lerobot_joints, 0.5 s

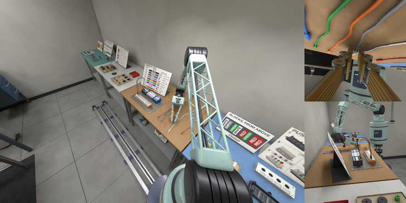R joints 28 72 86 8 82 4, 546 -224 27, -69 53 -49, -61 -79 0, 15. Torso joints 227. Base. Head -20 44. Camera 57 182 861, 67 -25 -70, -34 -94 0
{"j1.pos": 28.4, "j2.pos": 72.1, "j3.pos": 85.8, "j4.pos": 8.3, "j5.pos": 82.4, "j6.pos": 3.6, "grip.pos": 9, "t1.pos": 227.4, "forward.pos": 0.0, "left.pos": 0.0, "turn_left.pos": 0.0, "pan.pos": -20.1, "tilt.pos": 44.1}

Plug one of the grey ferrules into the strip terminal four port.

{"j1.pos": 28.4, "j2.pos": 71.8, "j3.pos": 86.3, "j4.pos": 8.3, "j5.pos": 81.5, "j6.pos": 3.4, "grip.pos": 0, "t1.pos": 227.5, "forward.pos": -0.1, "left.pos": 0.0, "turn_left.pos": 0.0, "pan.pos": -20.0, "tilt.pos": 44.1}
